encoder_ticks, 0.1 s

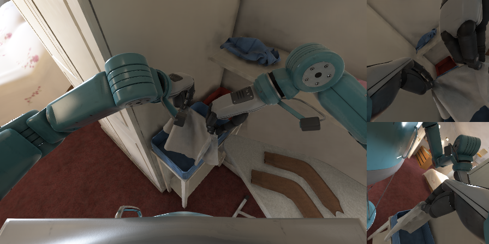R joints 46 43 -41 128 88 -77 -21, 319 -84 1179, 0 15 -99, 0 99 15, 0, tips 17 43 122, 16 57 125, 5 42 123. L joints 56 21 -60 127 31 -92 49, 405 -1 1179, 13 -9 -99, -85 50 -16, 0, tips 18 -45 122, 21 -58 124, 4 -47 125. Torso joints 480. Base. Head 0 54. Camera 97 0 1527, 58 0 -81, 0 -100 0
2569,2537,1583,3508,3053,1176,1805,0,17,43,122,16,57,125,5,42,123,2687,2291,1364,3490,2399,1000,2608,0,18,-45,122,21,-58,124,4,-47,125,480,0,0,2048,2047,2667

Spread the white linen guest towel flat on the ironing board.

2569,2538,1583,3509,3052,1175,1807,0,19,65,110,20,39,117,5,36,120,2687,2291,1364,3488,2400,1000,2606,0,19,-68,110,20,-44,117,5,-39,120,480,0,0,2048,2048,2667
